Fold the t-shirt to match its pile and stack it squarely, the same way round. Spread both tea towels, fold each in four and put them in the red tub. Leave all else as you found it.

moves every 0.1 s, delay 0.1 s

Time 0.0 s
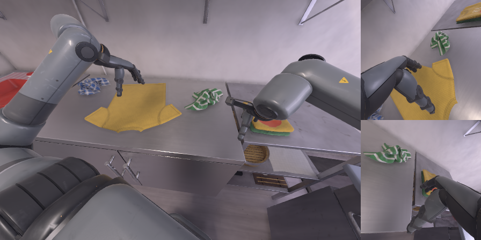C545 R563586326500600500550500587096t517487622i529606624m506607625r482607621e618548247 L451567362500600499449500414096t517513622i529394623m506393625r482393621e391571287 E530545

hold
E510498
E534492
E567485
E598477
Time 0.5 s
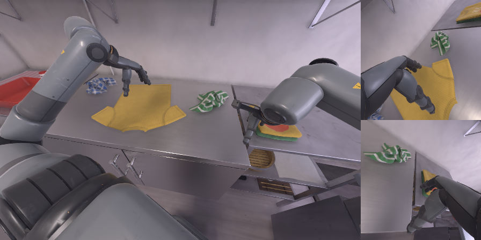C544 R570587321500600500557500582096t517487622i529606624m506607625r482607621e619549237 L462567366500600499442500418096t517513622i529394623m506393625r482393621e395571295 E535544

E619473
E624471
E614474
E588479
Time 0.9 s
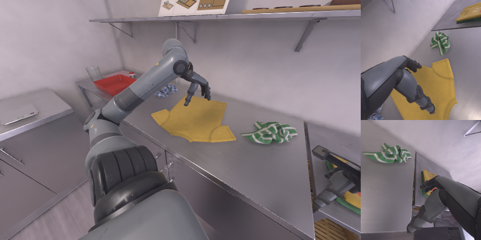C538 R605589278500600500589500546096t517487622i529606624m506607625r482607621e609551180 L531569368500600499411500455096t517513622i529394623m506393625r482393621e439573337 E563538

E553488
hold
hold
hold
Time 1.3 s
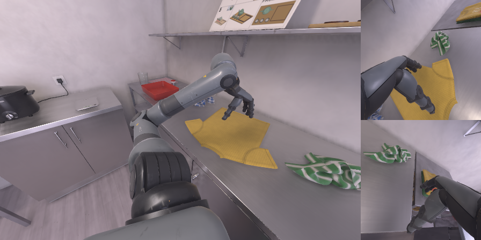C535 R614590252500600500597500524096t517487622i529606624m506607625r482607621e595552156 L563571357500600499403500478096t517513622i529394623m506393625r482393621e466575349 E577535

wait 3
E498500
E487500
E467502
E440504
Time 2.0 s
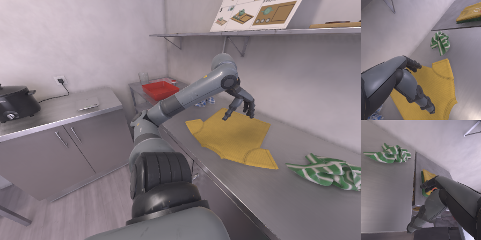C534 R614590251500600500597500523096t517487622i529606624m506607625r482607621e595552156 L563571357500600499402500478096t517513622i529394623m506393625r482393621e467575349 E577534

E413506
E387508
E365510
E348511
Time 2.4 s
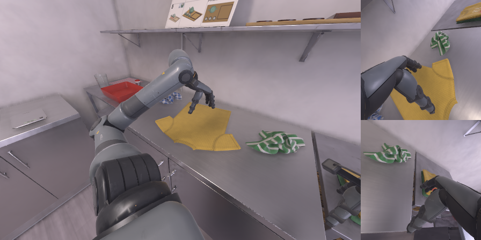C536 R600590287500600500584500554096t517487622i529606624m506607625r482607621e613552191 L517570370500600499415500447096t517513622i529394623m506393625r482393621e429574330 E558536

E335512
E328512
E327512
E333512
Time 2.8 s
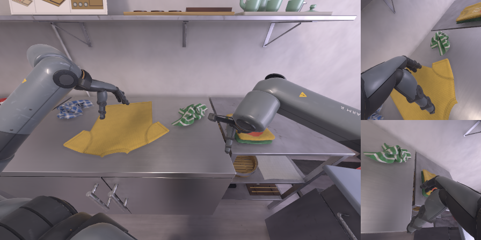C539 R540589336500600500530500595096t517487622i529606624m506607625r482607621e612551270 L424569347500600500469500405096t517513622i529394623m506393625r482393621e381573260 E518539

E343511
E359510
E381509
E406507
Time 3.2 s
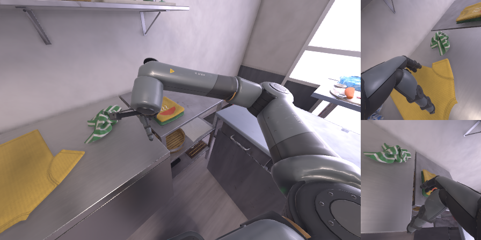C541 R462588335500600500461500592096t517487622i529606624m506607625r482607621e559550331 L366568268501600500537500407096t517513622i529394623m506393625r482393621e390572174 E478541

E434505
E462503
hold
hold
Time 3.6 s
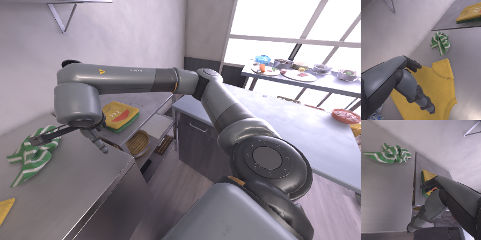C543 R429587315500600500433500574096t517487622i529606624m506607625r482607621e522549344 L361567220501600500566500425096t517513622i529394623m506393625r482393621e414571140 E458543

hold
hold
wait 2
E503500
E521502
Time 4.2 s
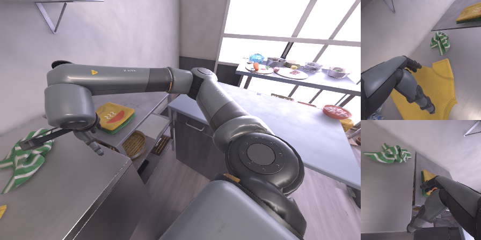C543 R427587314500600500431500573096t517487622i529606624m506607625r482607621e520549345 L361567217501600500568500427096t517513622i529394623m506393625r482393621e416571138 E457543

E551506
E585511
E611515
E621516
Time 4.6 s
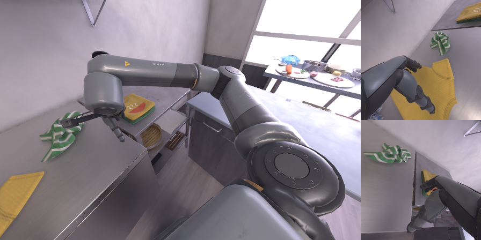C545 R449586329500600500450500587096t517487622i529606624m506607625r482607621e546549338 L362567251501600500549500413096t517513622i529394623m506393625r482393621e397571161 E470545

E613515
E589512
E554507
hold
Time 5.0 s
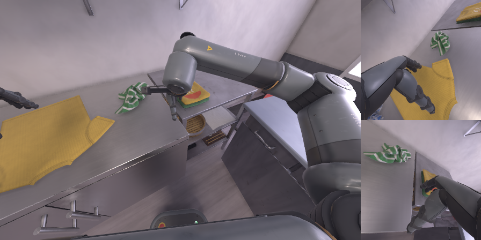C548 R499585344500600500494500600096t517487622i529606624m506607625r482607621e590547308 L386566312501600500505500400096t517513622i529394623m506393625r482393621e378570215 E497548

hold
hold
hold
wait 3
B500500503
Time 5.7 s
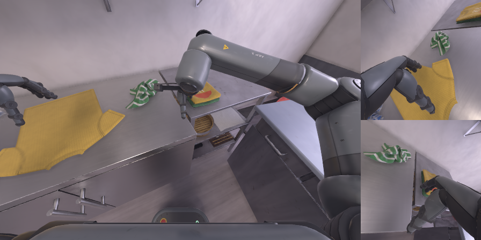C549 R505585344500600500499500600096t517487622i529606624m506607625r482607621e594547303 L391565318501600500499500400096t517513622i529394623m506393625r482393621e377569222 E500549

B500500509
B500500516
B500500523
L499500499 B500500529
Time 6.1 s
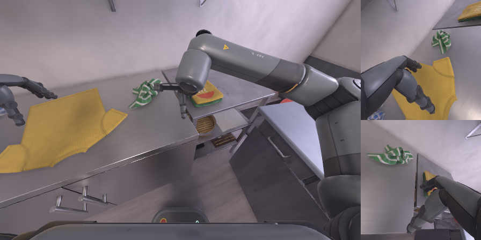C549 R505585344500600500499500600096t517487622i529606624m506607625r482607621e594547302 L391565318500600500499500400096t517513622i529394623m506393625r482393621e377569223 E500549

R499500500 L499500499 B500500534
B500500538
B500500543
B500500549
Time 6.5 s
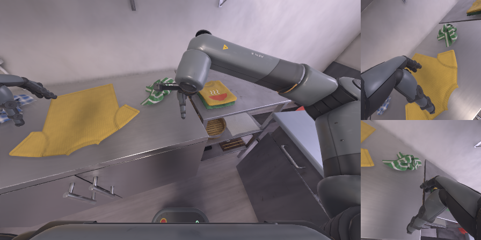C549 R505585344500600500499500600096t517487622i529606624m506607625r482607621e595547302 L391565318501600500499500400096t517513622i529394623m506393625r482393621e377570224 E500549

B500500554
R499499499 L499500499 B500500558
B500500563
B500500567
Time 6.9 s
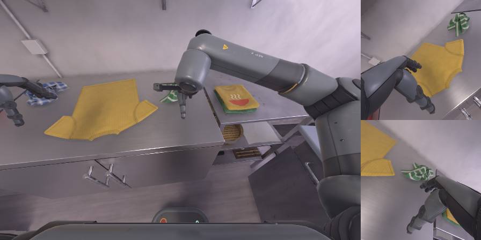C549 R505585344500600500499500600096t517487622i529606624m506607625r482607621e596547301 L391565318501600500499500400096t517513622i529394623m506393625r482393621e377570225 E500549

R500500500 B500500571
B500500573
L500500499 B500500577
B500500580
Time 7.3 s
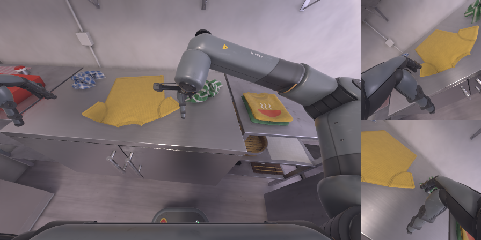C549 R505585344500600500499500600096t517487622i529606624m506607625r482607621e596547301 L391565318501600500499500400096t517513622i529394623m506393625r482393621e377570226 E500549

R499500499 B500500582
B500500583
B500500585
B500500586
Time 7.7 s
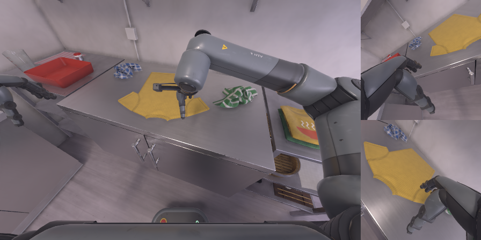C549 R505585344500600500499500600096t517487622i529606624m506607625r482607621e596547301 L391566318501600500499500400096t517513622i529394623m506393625r482393621e378570226 E500549

B500500587
B500500586
B500500585
B500500584
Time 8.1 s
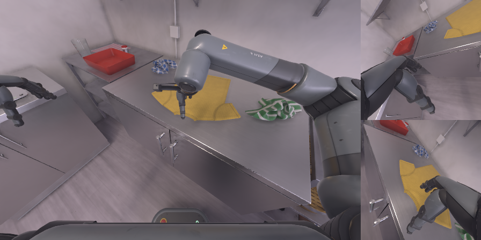C549 R505585344500600500499500600096t517487622i529606624m506607625r482607621e593547304 L391566318501600500499500400096t517513622i529394623m506393625r482393621e377570222 E500549

B500500583
B500500581
B500500580
B500500577
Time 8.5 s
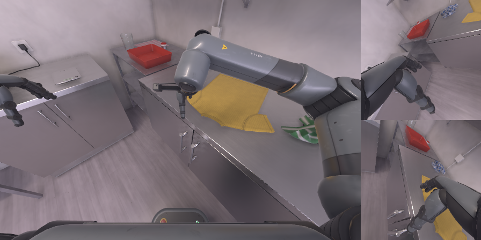C549 R505585344500600500499500600096t517487622i529606624m506607625r482607621e596547301 L391566318501600500499500400096t517513622i529394623m506393625r482393621e378570226 E500549

B500500573
R501500500 B500500571
B500500567
B500500562
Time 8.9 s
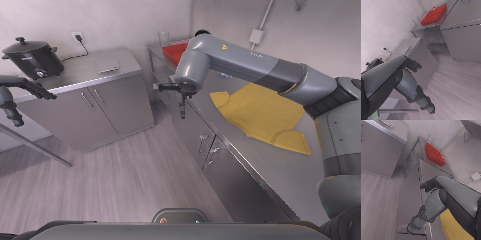C549 R505585344500600500499500600096t517487622i529606624m506607625r482607621e593547304 L391566318501600500499500400096t517513622i529394623m506393625r482393621e377570222 E500549

B500500558
B500500553
L501499500 B500500548
R501500500 B500500543
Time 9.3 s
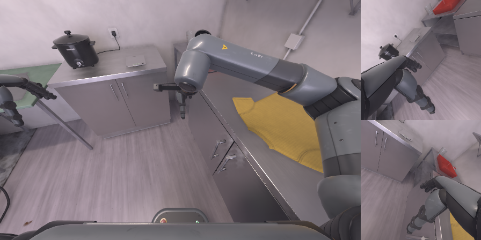C549 R505585344500600500499500600096t517487622i529606624m506607625r482607621e595547302 L391566318501600500499500400096t517513622i529394623m506393625r482393621e378570224 E500549

L501500501 B500500538
B500500533
B500500527
R501499500 B500500521
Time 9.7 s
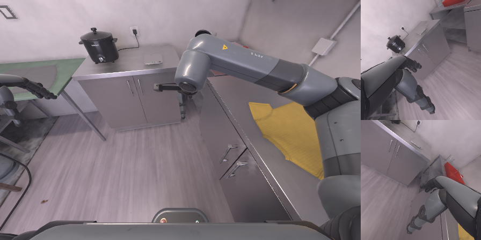C549 R505585344500600500499500600096t517487622i529606624m506607625r482607621e595547303 L391566318501600500499500400096t517513622i529394623m506393625r482393621e377570224 E500549

L501499500 B500500515
R502500500 L501499501 B500500508
B501500503
L501500500 B508500500
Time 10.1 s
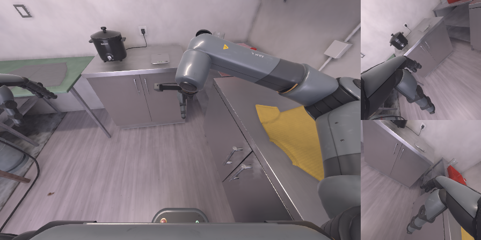C549 R505585344500600500499500600096t517487622i529606624m506607625r482607621e594547303 L391565318501600500499500400096t517513622i529394623m506393625r482393621e377570223 E500549

R500500500 B520500499
B533500499
B544500499
B553500499
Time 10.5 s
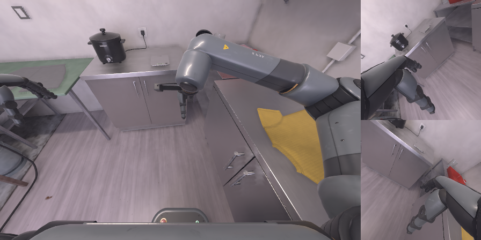C548 R505585344500600501499499600096t517487622i529606624m506607625r482607621e594547302 L391565318501600500499500400096t517513622i529394623m506393625r482393621e377570221 E500549

B558500499
B562500499
B562500499
B558500499
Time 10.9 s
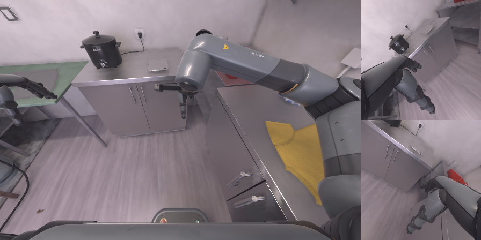C549 R505585344500600500499500600096t517487622i529606624m506607625r482607621e594547304 L391565318501600500499500400096t517513622i529394623m506393625r482393621e377570223 E500549

B552500500
B545500500
B534500500
B522500500
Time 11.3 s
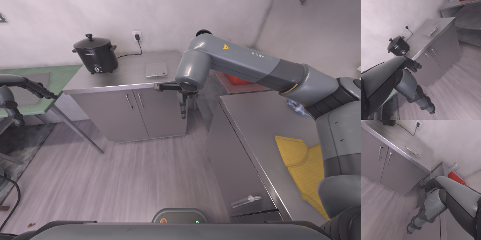C549 R505585344500600500499500600096t517487622i529606623m506607625r482607621e594547301 L391566318501600499499499400096t517513622i529394623m506393625r482393621e377569220 E500549

hold
B501500496
B500500489
B503500480
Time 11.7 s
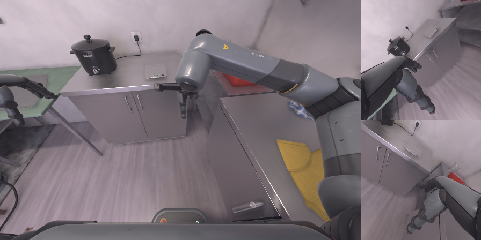C549 R505585344500600500499500600096t517487622i529606623m506607625r482607621e594547304 L391565318501600500499500400096t517513622i529394623m506393625r482393621e377570222 E500549

B504500472
L502501504 B505500465
B506500458
R502499498 L501499499 B507500452
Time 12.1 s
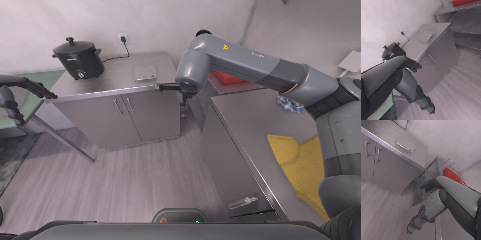C549 R505585344500600500499500600096t517487622i529606623m506607625r482607621e593547304 L391566318501600500499500400096t517513622i529394623m506393625r482393621e377569220 E500549

B508500446
B509500441
B510499435
L501499501 B511499430
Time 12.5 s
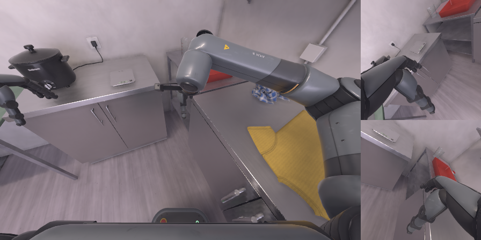C549 R506585344500600500499500600096t517487622i529606623m506607625r482607621e592547305 L391566319501600500499500400096t517513622i529394623m506393625r482393621e377569219 E500549

B511499426
B511499423
B512499420
L501500500 B512499418
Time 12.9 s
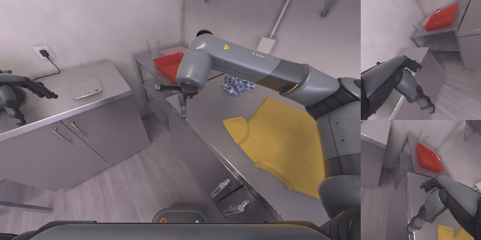C549 R506585344500600500499500600096t517487622i529606623m506607625r482607621e592547305 L391565319501600500499500400096t517513622i529394623m506393625r482393621e377569218 E500549

R501500500 B512499417
B512499416
B513499416
B512499417
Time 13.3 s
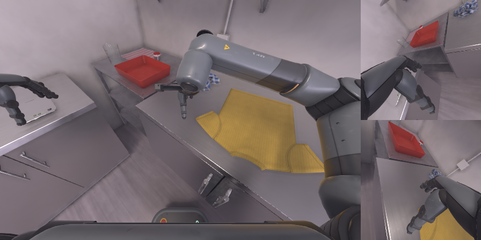C549 R506585344500600500499500600096t517487622i529606623m506607625r482607621e592547305 L392565319501600500499500400096t517513622i529394623m506393625r482393621e377569218 E500549

B512499419
B512499421
B511499425
B510499429
